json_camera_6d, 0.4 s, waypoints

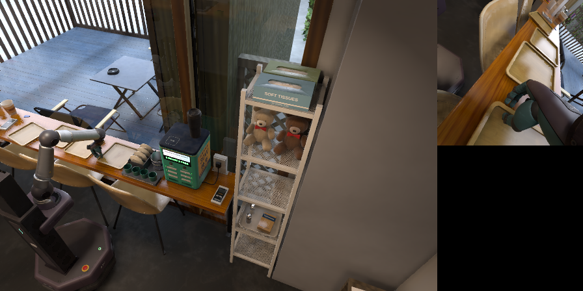R -862 79 2041, 19 77 61, -90 -12 42, 19, tips 15 30 124, 23 63 126, 6 64 125, -10 40 66, -21 39 59. Base. Camera 1474, 0 -73 -68
{"arm": {"position": [-0.862, 0.079, 2.041], "rotation": [-0.398, 0.625, -0.671, -0.898, -0.117, 0.423], "gripper": 0.019, "thumb": [0.015, 0.030, 0.124], "index": [0.023, 0.063, 0.126], "middle": [0.006, 0.064, 0.125], "ring": [-0.010, 0.040, 0.066], "little": [-0.021, 0.039, 0.059]}, "base": [0.000, 0.000, 0.000]}

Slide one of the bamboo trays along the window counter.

{"arm": {"position": [-0.862, 0.079, 2.041], "rotation": [-0.398, 0.626, -0.671, -0.898, -0.117, 0.424], "gripper": 0.006, "thumb": [0.015, 0.036, 0.124], "index": [0.023, 0.055, 0.126], "middle": [0.006, 0.056, 0.125], "ring": [-0.010, 0.040, 0.066], "little": [-0.021, 0.039, 0.059]}, "base": [0.000, 0.001, 0.000]}
